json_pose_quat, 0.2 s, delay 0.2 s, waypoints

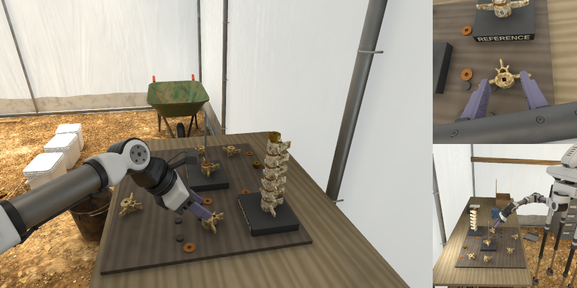R 633 -355 79, 60 -24 -76, -38 -93 0, 47. Base. Camera 293 -732 502, 64 62 -45, 70 -72 0
{"arm": {"position": [0.633, -0.355, 0.079], "rotation": [0.066, 0.920, -0.181, 0.340], "gripper": 0.047}, "base": [0.000, 0.000, 0.000]}

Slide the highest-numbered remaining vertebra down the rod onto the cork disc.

{"arm": {"position": [0.638, -0.354, 0.071]}}
